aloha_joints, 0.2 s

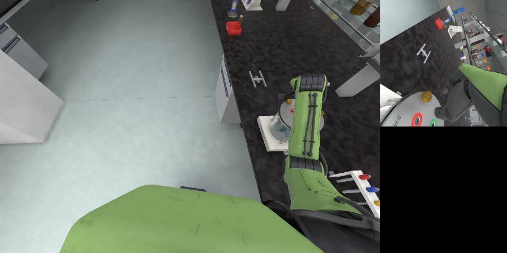R joints 30 26 87 -74 -13, 624 -427 1078, 4 -52 -85, 100 -2 5, 20, tips 15 22 124, 16 71 125, 6 44 74, -10 40 66. Torso joints 851. Base. Camera 115 8 1589, 48 6 -87, 13 -99 0
[0.519, 0.450, 1.513, -1.288, -0.228, 0.21, 0.015, 0.022, 0.124, 0.016, 0.071, 0.125, 0.006, 0.044, 0.074, -0.010, 0.040, 0.066, 0.851, 0.000, 0.000, 0.000]

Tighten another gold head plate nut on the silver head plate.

[0.537, 0.431, 1.476, -1.258, -0.349, 0.22, 0.015, 0.022, 0.124, 0.016, 0.071, 0.125, 0.006, 0.044, 0.074, -0.010, 0.040, 0.066, 0.851, 0.000, 0.000, 0.000]
